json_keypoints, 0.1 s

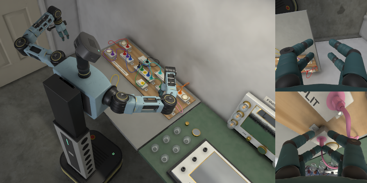R 473 -310 64, -25 -18 -95, 58 -82 1, 27, tips 19 -21 131, 19 22 131, -19 9 125, -19 -6 125. L 333 529 228, 13 -5 -99, 33 95 0, 33, tips 19 25 131, 19 -25 131, -19 -25 131, -19 24 131. Base. Camera -549 -735 1500, 52 33 -79, 62 -78 7
{"right": {"points": [502.5, -287.6, 178.2, 459.4, -290.7, 63.9, 486.4, -328.6, 64.2], "thumb": [18.6, -21.2, 130.7], "index": [18.6, 21.6, 130.9], "middle": [-18.6, 9.0, 125.5], "ring": [-18.6, -6.5, 125.2]}, "left": {"points": [317.3, 535.3, 347.2, 342.1, 554.6, 228.4, 324.8, 504.4, 228.5], "thumb": [18.6, 24.6, 131.1], "index": [18.6, -24.7, 131.0], "middle": [-18.6, -25.0, 131.3], "ring": [-18.6, 24.3, 131.1]}, "base": [0.0, 0.0, 0.000]}

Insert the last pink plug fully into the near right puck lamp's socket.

{"right": {"points": [500.1, -290.0, 180.5, 457.9, -291.6, 65.8, 484.8, -329.6, 65.8], "thumb": [18.6, -21.2, 130.6], "index": [18.6, 21.7, 130.8], "middle": [-18.6, -7.1, 118.9], "ring": [-18.6, 7.3, 119.2]}, "left": {"points": [319.9, 534.0, 347.6, 344.4, 553.5, 228.8, 327.1, 503.3, 228.8], "index": [18.6, -24.8, 131.0], "ring": [-18.6, 24.3, 131.2]}, "base": [-0.1, 0.1, 0.000]}
